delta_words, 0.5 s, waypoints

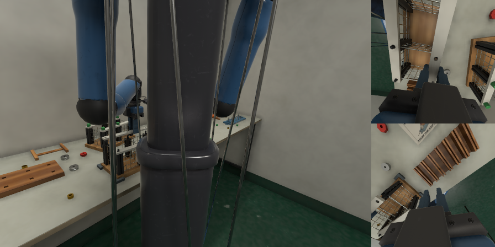R -38 274 884, 0 100 1, 94 0 33, 19. L -234 291 777, 0 100 0, -76 0 65, 23. Base. Camera 439, 2 30 95, 100 -7 0

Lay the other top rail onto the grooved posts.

L down 18 cw 1 close 23 B500500500
